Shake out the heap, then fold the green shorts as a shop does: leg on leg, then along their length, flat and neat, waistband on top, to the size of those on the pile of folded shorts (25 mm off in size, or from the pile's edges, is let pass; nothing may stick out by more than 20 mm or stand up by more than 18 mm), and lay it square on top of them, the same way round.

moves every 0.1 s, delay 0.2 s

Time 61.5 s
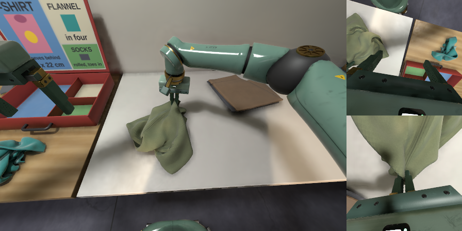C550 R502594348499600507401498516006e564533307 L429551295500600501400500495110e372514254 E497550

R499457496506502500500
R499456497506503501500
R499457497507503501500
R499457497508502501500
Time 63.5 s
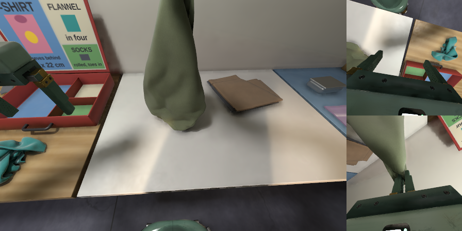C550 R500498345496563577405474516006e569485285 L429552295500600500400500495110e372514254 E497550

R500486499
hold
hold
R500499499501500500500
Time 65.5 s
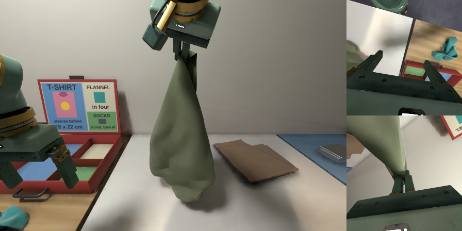C524 R506501341500557582406472520006e571492276 L433561296500600500400500500110e374524258 E500524

hold
hold
hold
hold
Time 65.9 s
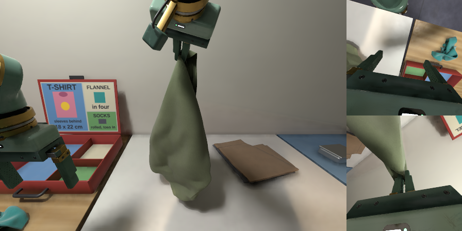C524 R506501341500557582406472520006e571492276 L433561296500600500400500500110e374524258 E500524

hold
hold
hold
hold
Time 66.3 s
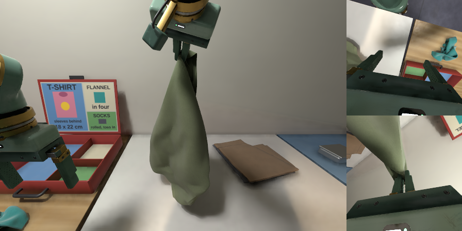C524 R506501341500557582406472520006e571492276 L433561296500600500400500500110e374524258 E500524

hold
hold
hold
hold
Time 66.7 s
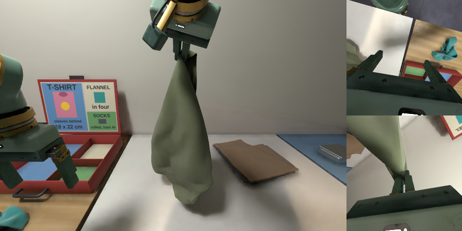C524 R506501341500557582406472520006e571492276 L433561296500600500400500500110e374524258 E500524

hold
hold
hold
hold
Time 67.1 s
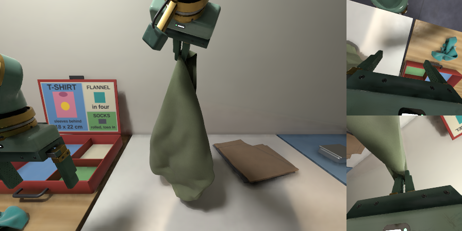C524 R506501341500557582406472520006e571492276 L433561296500600500400500500110e374524258 E500524

hold
hold
hold
hold
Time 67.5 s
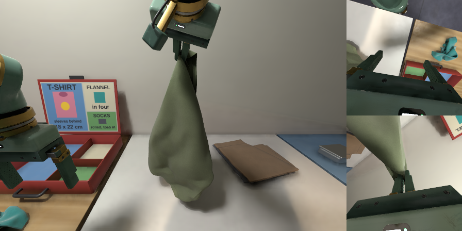C524 R506501341500557582406472520006e571492276 L433561296500600500400500500110e374524258 E500524

hold
hold
hold
hold
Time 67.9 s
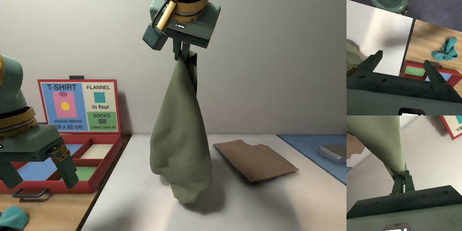C524 R506501341500557582406472520006e571492276 L433561296500600500400500500110e374524258 E500524

hold
hold
hold
hold
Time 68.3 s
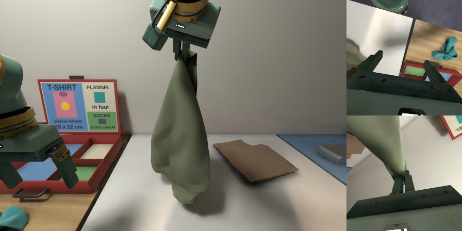C524 R506501341500557582406472520006e571492276 L433561296500600500400500500110e374524258 E500524

hold
hold
hold
hold
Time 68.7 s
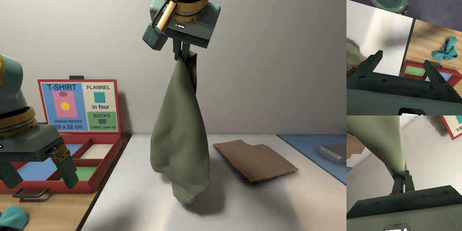C524 R506501341500557582406472520006e571492276 L433561296500600500400500500110e374524258 E500524

hold
hold
hold
hold
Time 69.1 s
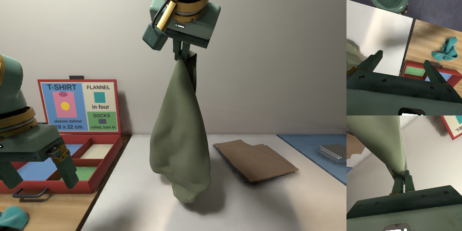C524 R506501341500557582406472520006e571492276 L433561296500600500400500500110e374524258 E500524

hold
hold
hold
hold
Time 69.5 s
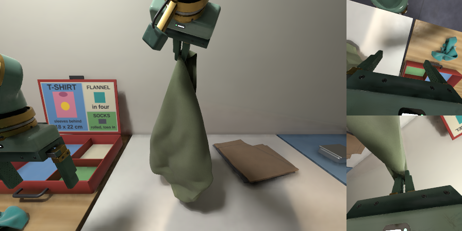C524 R506501341500557582406472520006e571492276 L433561296500600500400500500110e374524258 E500524

hold
hold
hold
hold
